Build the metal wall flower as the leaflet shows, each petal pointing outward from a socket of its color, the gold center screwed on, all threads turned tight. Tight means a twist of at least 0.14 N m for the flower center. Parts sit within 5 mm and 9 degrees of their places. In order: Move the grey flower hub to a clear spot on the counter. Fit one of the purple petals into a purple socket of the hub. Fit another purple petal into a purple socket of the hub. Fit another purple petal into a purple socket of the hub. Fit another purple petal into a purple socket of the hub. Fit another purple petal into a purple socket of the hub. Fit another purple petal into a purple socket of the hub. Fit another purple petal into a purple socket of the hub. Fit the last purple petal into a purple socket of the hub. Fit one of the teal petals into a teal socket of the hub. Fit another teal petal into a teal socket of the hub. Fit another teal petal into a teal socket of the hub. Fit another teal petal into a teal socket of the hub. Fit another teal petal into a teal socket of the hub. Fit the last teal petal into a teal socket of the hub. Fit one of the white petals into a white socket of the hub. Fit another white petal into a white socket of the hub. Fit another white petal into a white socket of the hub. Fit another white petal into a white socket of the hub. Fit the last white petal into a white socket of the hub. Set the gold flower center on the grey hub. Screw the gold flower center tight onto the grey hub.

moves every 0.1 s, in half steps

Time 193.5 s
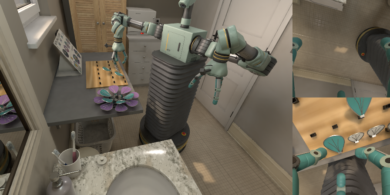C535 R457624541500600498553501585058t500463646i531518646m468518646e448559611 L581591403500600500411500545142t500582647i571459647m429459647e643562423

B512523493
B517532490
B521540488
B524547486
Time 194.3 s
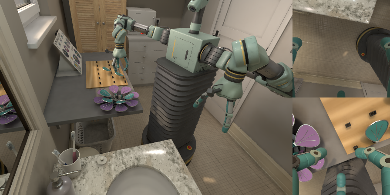C535 R464624508500600499560501580058t500463646i531518646m468518646e460559581 L577592361500600500415500552142t500582647i571459647m429459647e640562380

B533564481
B532562481
B531559482
B528554484
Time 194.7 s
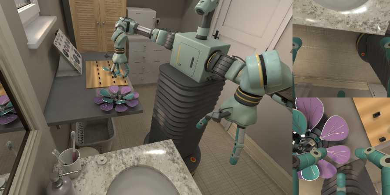C535 R467623485500600499564501577058t500463646i531518646m468518646e467559559 L572592332500600500418500557142t500582647i571459647m429459647e636562348

B525549486
B521542488
B518534490
B513525492
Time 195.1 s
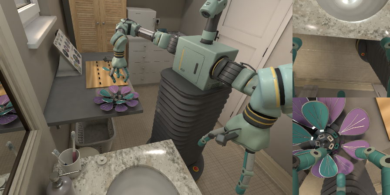C535 R469623471500600499567501574058t500463646i531518646m468518646e472559544 L569592315500600500420500560142t500582647i571459647m429459647e633562327

B508516495
hold
hold
hold
